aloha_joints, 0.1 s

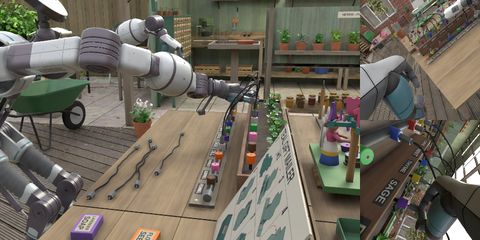R joints 136 18 -118 83 -4 -35 34, 1024 83 170, 96 -20 -20, 20 98 0, 0, tips 23 49 133, 28 66 136, 9 54 88. L joints 148 101 -93 117 91 -72 7, 563 557 237, 0 0 -100, -98 18 0, 10, tips 24 -37 133, 26 -80 135, 8 -54 93. Torso joints 288. Base. Camera 1029 -1326 499, -21 94 -28, 98 22 -1
[2.587, 1.760, -1.621, 2.044, 1.590, -1.265, 0.117, 0.08, 0.024, -0.037, 0.133, 0.026, -0.080, 0.135, 0.008, -0.054, 0.093, 2.365, 0.306, -2.053, 1.442, -0.063, -0.618, 0.587, 0.00, 0.023, 0.049, 0.133, 0.028, 0.066, 0.136, 0.009, 0.054, 0.088, 0.288, 0.000, 0.000, 0.000]

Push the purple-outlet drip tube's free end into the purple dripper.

[2.585, 1.754, -1.623, 2.039, 1.590, -1.264, 0.117, 0.08, 0.024, -0.037, 0.133, 0.026, -0.080, 0.135, 0.008, -0.054, 0.093, 2.342, 0.303, -2.053, 1.425, -0.080, -0.610, 0.590, 0.00, 0.029, 0.077, 0.113, 0.034, 0.038, 0.114, 0.009, 0.054, 0.084, 0.288, 0.000, 0.000, 0.000]
